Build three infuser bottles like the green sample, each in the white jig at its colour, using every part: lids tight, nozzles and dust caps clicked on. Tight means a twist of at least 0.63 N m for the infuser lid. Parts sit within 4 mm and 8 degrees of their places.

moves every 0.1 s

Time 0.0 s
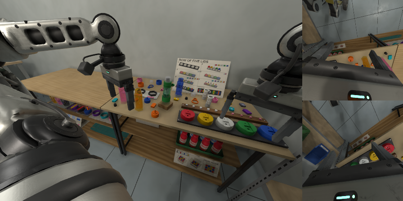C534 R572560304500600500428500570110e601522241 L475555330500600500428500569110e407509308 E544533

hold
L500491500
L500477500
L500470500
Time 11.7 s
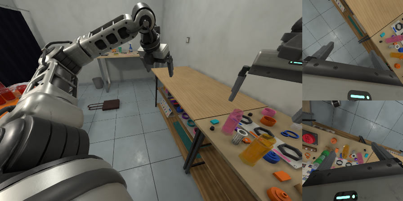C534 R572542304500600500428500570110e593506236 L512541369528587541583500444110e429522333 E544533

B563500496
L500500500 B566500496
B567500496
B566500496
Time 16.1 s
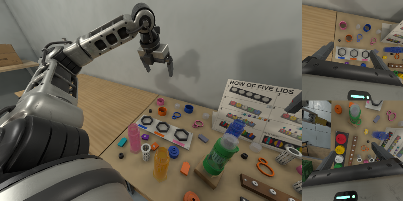C534 R591544286485599503518500598110e609508218 L512541369528587541583500444110e431522336 E544533

R532502471502547507500
R533502472503547507500
R533502473504547506500
R534502473505547505500
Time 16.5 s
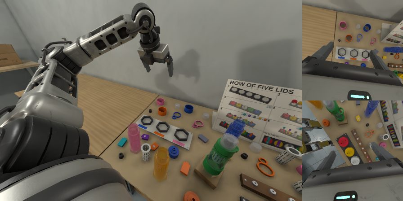C534 R605545274484596521578500562110e615511196 L512541369528587541583499444110e431522336 E544533

R535502472506548504500e500509449
R536501472507548502500e496508451
R537501472507547501500e494510456
R538502471507547500500e492511460
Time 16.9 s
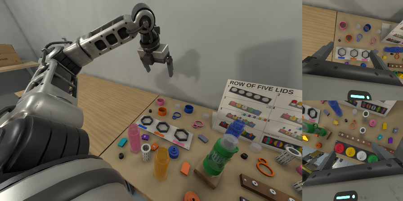C534 R622546262502593538600500494110e614516175 L512541369528587541583500444110e431522336 E544533

R538502470507547499500
R538501469507547497500
R537501470506545496500
R530501475505538496500
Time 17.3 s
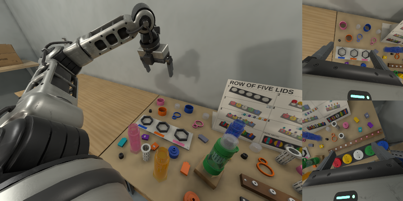C534 R638546249532588535573500432110e611521163 L512541369528587541583500444110e431522336 E544533

R522501481503528497500
R512500489501515498500
hold
hold
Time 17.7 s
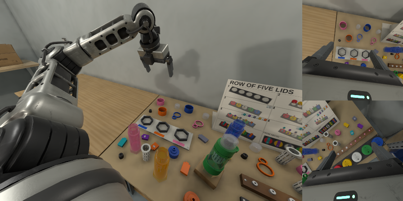C534 R642546245541586530559500419110e610522161 L512541369528587541583500444110e431522336 E544533

hold
hold
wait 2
L515506493499501501460
L532512486498502502460
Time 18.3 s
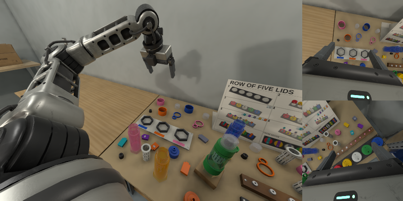C534 R642546245541586530559500419110e610522161 L517542367528587540582500443089e433522336 E544533

L546517480497502503460
L553519477496503503489
L556521475496503503500e550488509
L557521475496503502500e553489505
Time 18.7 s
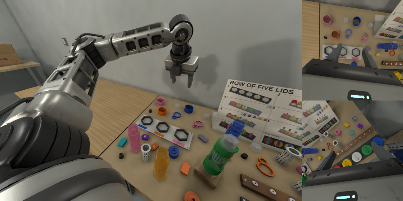C534 R642546245541586530559500419110e610522161 L540551357525591534580501440062e452516341 E544533

L557521475496504502500
L556521475496504503500
L556521474496503503500
L557521474497503502500
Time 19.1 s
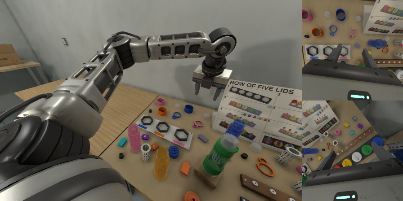C534 R642546245541586530559500419110e610522161 L565560346522594527577500436062e478515341 E544533

L557521475497504502500
L556521476497504503500
L555522476497503503500
L552524477497503502500
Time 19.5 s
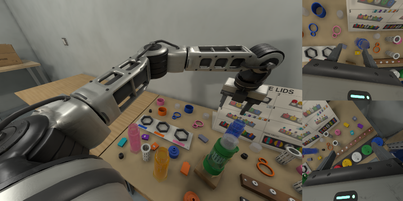C534 R642546245541586530559500419110e610522161 L589570336519596521573501432062e504520332 E544533

L540524483497503501500
L525522490498502501500
L512513496
hold
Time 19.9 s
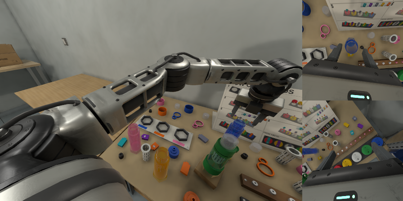C534 R642546245541586530559500419110e610522161 L599578331518597518572500430062e517526323 E544533

L500500501
hold
hold
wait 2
L500509501
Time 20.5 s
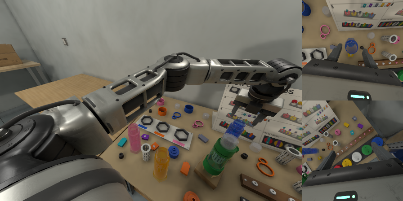C534 R642546245541586530559500419110e610522161 L599578332518597518572500430062e517526323 E544533

L499518501
L499522501
L500518500
L500511499
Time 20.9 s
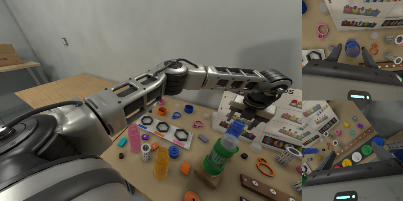C534 R642546245541586530559500419110e610522161 L599586332518597518572500430062e517530324 E544533

hold
hold
L500500500500500500460
L500500500500500500460
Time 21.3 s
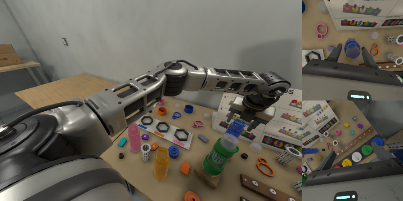C534 R642546245541586530559500419110e610522161 L599587332518597518572500430051e517530324 E544533

L500500500500500500460
L500500500500500500490
L500500500500500500490
L500500500500500500490
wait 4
L495486502500499500500
L487473505500497500500
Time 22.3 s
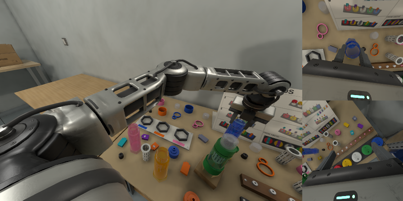C534 R642546245541586530559500419110e610522161 L598585332518597519572500431039e516529324 E544533

L468474513500494500500
L448485520500491500500e454482531
L439492523500489500500
L437494523499488501500
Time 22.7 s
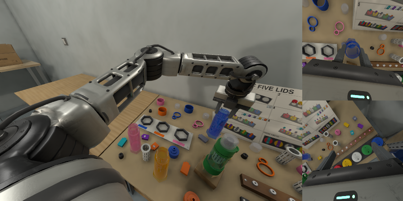C534 R642546245541586530559500419110e610522161 L578577339516596521580500440039e498521336 E544533

L438495523499488501500
L438495524500488501500
L437496524500488501500
L437496523500488501500
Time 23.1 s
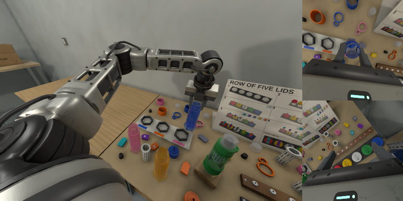C534 R642546245541586530559500419110e610522161 L551574349512596523590500455039e473521343 E544533

L437496523500488500500
L438495524500488500500
L438496524499488501500e445506493
L438496523500488501500e448508489
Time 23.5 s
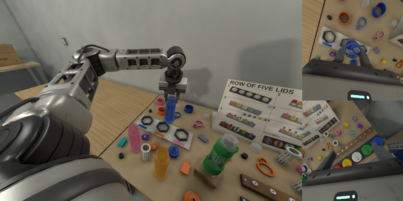C534 R642546245541586530559500419110e610522161 L524573359508597525596500472039e448523342 E544533

L438499523500488501500e448511485
L441503522500489500500
L455509517500491500500
L471513511500494501500
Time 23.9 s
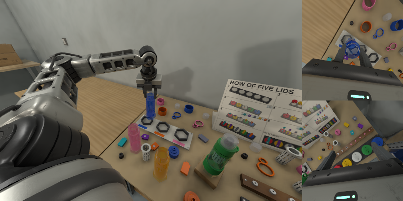C534 R642546245541586530559500419110e610522161 L500574368504597526599499488039e428529335 E544533

L486510505
hold
hold
hold
hold
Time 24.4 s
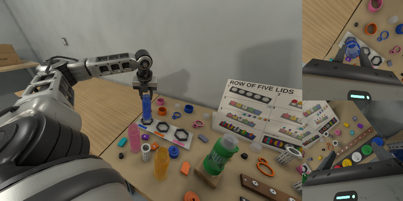C534 R642546245541586530559500419110e610522161 L496576369502597526600500490039e426531334 E544533

hold
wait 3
L500505500500501500500
L500510500
L499512500500501500500
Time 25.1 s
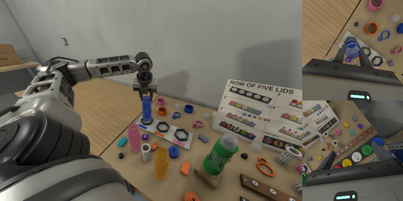C534 R642546245541586530559500419110e610522161 L496579369502597526599500489039e426531334 E544533

L499511500
L500512500
L500512500
L500508500
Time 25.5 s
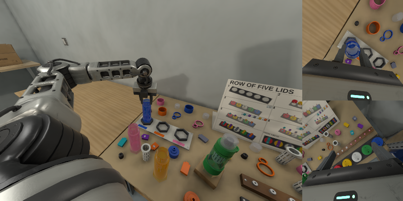C534 R642546245541586530559500419110e610522161 L496584369503597526599500489039e425532334 E544533

hold
hold
hold
L500501500500500500518
hold
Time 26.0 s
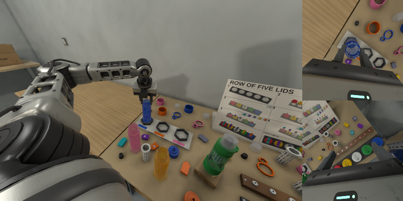C534 R642546245541586530559500419110e610522161 L496584369503597526599500489054e425532334 E544533

hold
hold
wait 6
L500483500
L504469502501500500500
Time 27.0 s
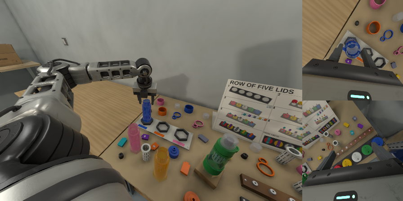C534 R642546245541586530559500419110e610522161 L496582369503597526599500489057e425532334 E544533

L524475509505502499500
L544490517508505499523
L554506522510506499500e541487517
L555517522511505498500
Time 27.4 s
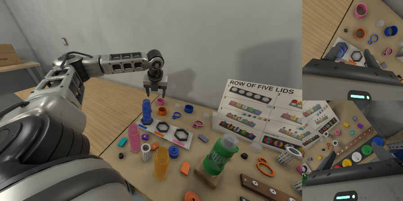C534 R642546245541586530559500419110e610522161 L512576376506593535599501483080e438527340 E544533

L555522522511505497500
L555525521511506497500
L555525521512506497500
L555525521511506496500
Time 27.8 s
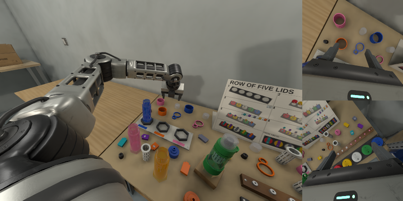C534 R642546245541586530559500419110e610522161 L536586385512586549597501475080e459529345 E544533

L555525521511506496500e548513501
L555525521511506496500e550514497
L553526520511505496500
L549527519510505496500
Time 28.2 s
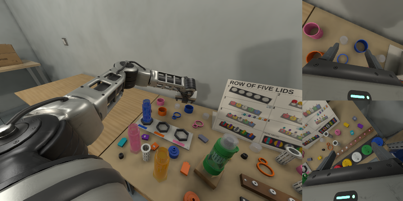C534 R642546245541586530559500419110e610522161 L559597395521577561595500468080e481536344 E544533

L537527514508504497500
L523523509505503498500
L511514504
hold
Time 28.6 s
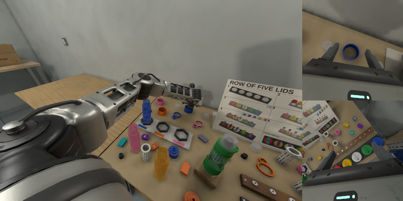C534 R642546245541586530559500419110e610522161 L571607399525571565593500463080e493544339 E544533

L500501500501500499500
hold
hold
hold
hold
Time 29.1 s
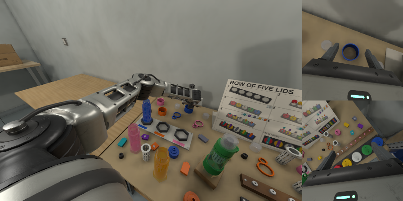C534 R642546245541586530559500419110e610522161 L571607399526571566593500463080e493544340 E544533

L499510502
L499521503
L500526502
L500523501
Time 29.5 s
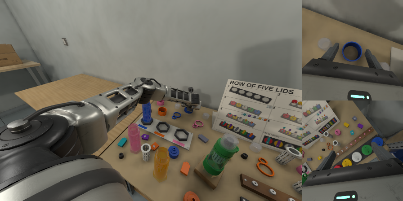C534 R642546245541586530559500419110e610522161 L571614400526571566593500463080e495548338 E544533

L499514499
hold
hold
hold
L500500501500500500460
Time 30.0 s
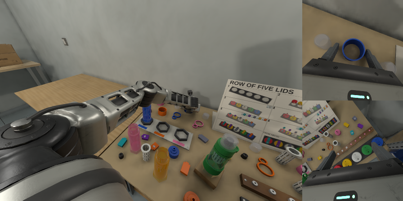C534 R642546245541586530559500419110e610522161 L571618400526571566593500463080e495551338 E544533

L500500500500500500460
L501500500500500500460
L500500500
hold
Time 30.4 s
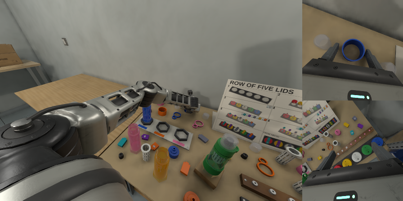C534 R642546245541586530559500419110e610522161 L571618400526571566593500463080e495551338 E544533

hold
L500500500500500500460
L500501500500500500460
hold
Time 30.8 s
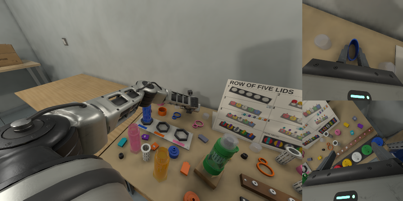C534 R642546245541586530559500419110e610522161 L571618400526570566593500463027e495550338 E544533

hold
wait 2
L498486500500502500500
L495472498500505500500
L484467494500513500500e460473517
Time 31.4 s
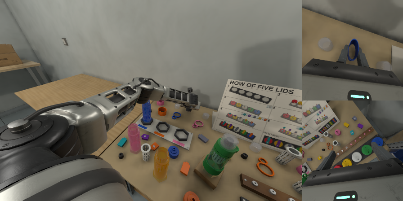C534 R642546245541586530559500419110e610522161 L570612399528570565592500460026e491547340 E544533

L473471489499522501500e443472518
L466473486499528501500e433475514
Re500499500 L465474484499530500500e434479506
L467477485499528500500e443480499
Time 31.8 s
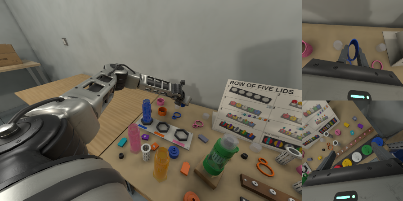C534 R642546245541586530559500419110e610522161 L556599393550571550570500429026e464536345 E544533

R500501500 L470481487500525500500e453483495
L472481487500523500500
L472481487500522500500
L473482487500522500500
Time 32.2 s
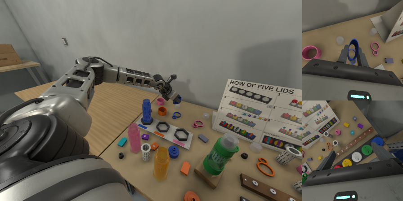C534 R642546245541586530559500419110e610522161 L543591387564571529541501409026e445531342 E544533

L472482487499524500500e467516491
L465479485499528500500e468517489
L457474483500532500500e471509488
L453470479500536499500
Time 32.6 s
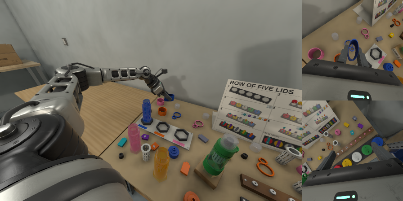C534 R642546245541587530559500419110e610522161 L528581380570571502502500400026e432536337 E544533

L450469478499538499500
L448471478499539500500
L447475478500538500500
L456485482500532500500
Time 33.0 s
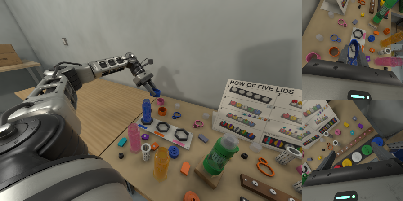C534 R642546245541586530559500419110e610522161 L506569370560571464448501414026e427536335 E544533

L468497488499523500500
L482503494499513500500
hold
hold
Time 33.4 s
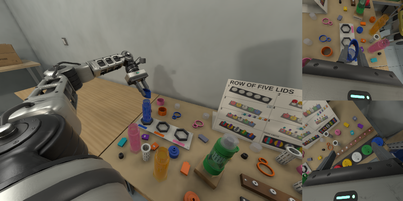C534 R642546245541586530559500419110e610522161 L497568367551570451431501428026e427536335 E544533

hold
L500501500
hold
hold
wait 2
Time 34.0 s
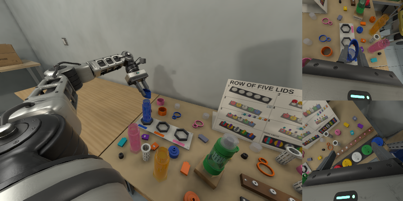C534 R642546245541586530559500419110e610522161 L497569367551571451431500428026e427536335 E544533

L499507500
L499515500
L499516500
L499513500500500501521
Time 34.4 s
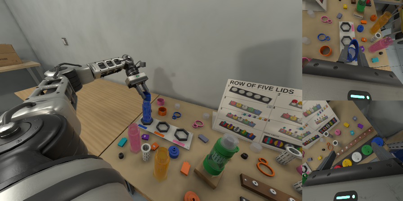C534 R642546245541586530559500419110e610522161 L497573367551570451431500428026e427537335 E544533

L500507500
L500502500
hold
L500501500
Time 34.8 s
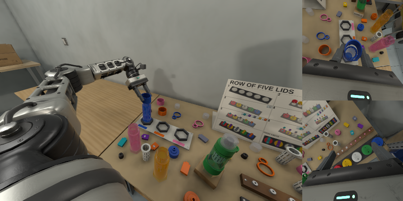C534 R642546245541586530559500419110e610522161 L497575367551571451431500428048e427537335 E544533

L500507500500500500497
L500512500500501500496
L500509500
L500504500500500500503
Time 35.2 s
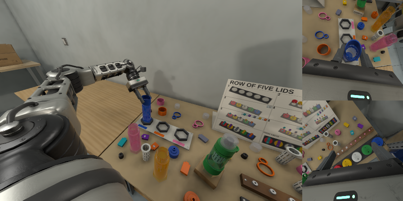C534 R642546245541586530559500419110e610522161 L497579367550571451430500428044e427538335 E544533

hold
hold
L500499500500500500497
hold
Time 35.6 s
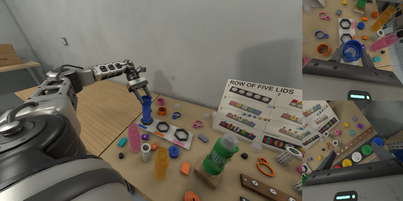C534 R642546245541586530559500419110e610522161 L497579367550571451430500428051e427538335 E544533

hold
L500500500500500499490
L500500500500500499490
L500500500500500500490
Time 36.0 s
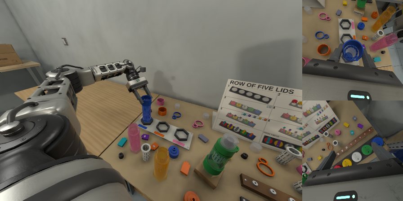C534 R642546245541586530559500419110e610522161 L497579367551571451430500428056e427538335 E544533

L500500500500500500490
hold
hold
L501504500
L501509500
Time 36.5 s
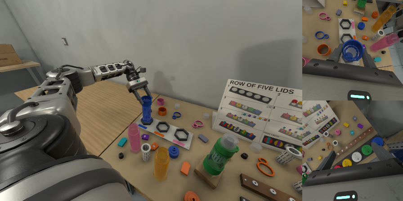C534 R642546245541586530559500419110e610522161 L497580367551571451430500428057e427538335 E544533

L501511500
L500511500
L500507500
hold
